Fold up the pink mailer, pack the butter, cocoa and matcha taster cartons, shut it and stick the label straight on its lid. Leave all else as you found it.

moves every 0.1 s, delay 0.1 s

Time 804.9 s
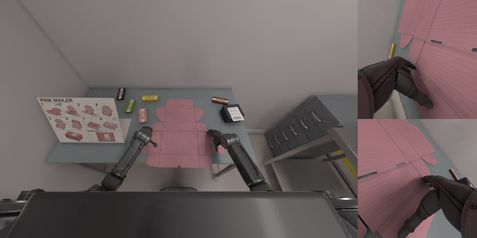C556 R555679327502600492478508597081t514474596i521612590m504618594r487612591l471599577e577619237 L447677337461592499474488404061t513511603i513411604m505464562r492466556l482467550e428621247 E500556

Rm498495505
Rm498495505 Li502503501
R501500499m500494504 Lt500497501i501509503
R501497500m501495503 L499497500t500492501i500514495
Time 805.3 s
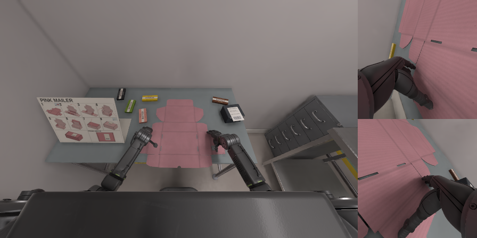C556 R555679327502600492477508597081t514474596i521612590m502618597r487612591l471599577e578619237 L447678336461592499474488404061t513511603i513411603m505464562r492466556l482467550e429621247 E500556

R499492502m502500499 L500491500t500490498i500517491
R492480503499499500500m502501497 L504477495501499500500t500489492i501514487
R481469505499498500500 L511465487504498500500t500489487i500498502
R466472509500495500500m500501499 L522469473509495499500t500490488i500490509
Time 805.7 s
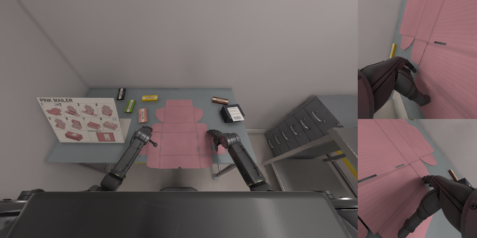C556 R554677327502600492477508597081t514474596i521612590m504616596r487612591l471599577e578619237 L447675336461592499474488404040t513499602i513429595m505464562r492466556l482467550e428621246 E500556

R454483514500493500500 L532481462514493499500t500494500i500505502r500500499l500500499
R446492518500492500500m499500501 L539493455516491499500t499503504i500503496r499500500e517503453
R442497520500492500500 L543499453517490499500t500499498i500507489e513500457
R441498520500492500500e471501533 L545501452518490500500t500497498i500503499e506498467
